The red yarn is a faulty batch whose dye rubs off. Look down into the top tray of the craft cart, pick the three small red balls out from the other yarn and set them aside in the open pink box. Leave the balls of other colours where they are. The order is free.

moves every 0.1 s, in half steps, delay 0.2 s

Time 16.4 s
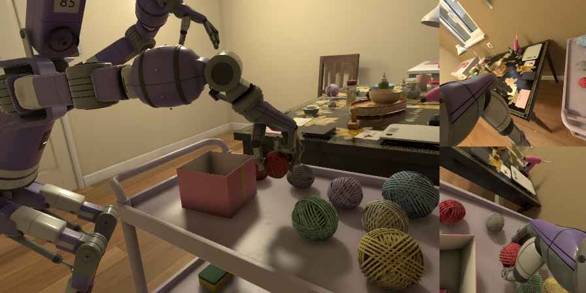C517 R523552399494598483594511533042t515518624i524574625m507575625r490540561e433506415 L484492510500600500400500490096t515512623i521394624m504394625r487393622e424478565

R424470533513488520500t500502500i500499500m499498500r500501497
R416488535511488521500t500501500m500499500e449504428
R411498539513488520500t500499500i500501500r500501500
R420510538511490517500m500499500r500500502
R431522530510492515500t500502500i500498500m500497500r500500503
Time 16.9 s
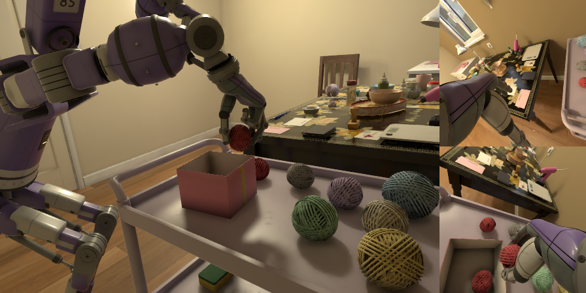C517 R503543408479597492586522546043t515516624i524574625m506575625r490541558e422503400 L483492510500600500400500491096t515512623i521394624m504394625r487393622e424478566

R460520519507496510500m500498500r500500503
R481512508t500502500r500500503
Ri500499500r500499503
hold
Rt500501500
